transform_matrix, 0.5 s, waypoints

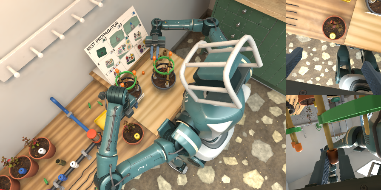R 425 -93 317, -56 81 -15, -83 -56 1, 18. L 280 280 422, 0 0 -100, 0 -100 0, 110. Base. Camera -17 431 1258, 33 -29 -90, -77 -64 -7
right matrix: 0.078 -0.825 -0.560 0.425 -0.130 -0.565 0.815 -0.093 -0.988 0.009 -0.151 0.317; gripper: 0.018
left matrix: 1.000 0.002 0.000 0.280 0.002 -1.000 -0.001 0.280 0.000 0.001 -1.000 0.422; gripper: 0.110
base: 0.000 0.000 0.000

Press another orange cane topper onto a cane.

right matrix: 0.078 -0.825 -0.560 0.425 -0.130 -0.565 0.815 -0.094 -0.988 0.010 -0.151 0.286; gripper: 0.000
left matrix: 1.000 0.002 0.000 0.280 0.002 -1.000 -0.001 0.280 0.000 0.001 -1.000 0.423
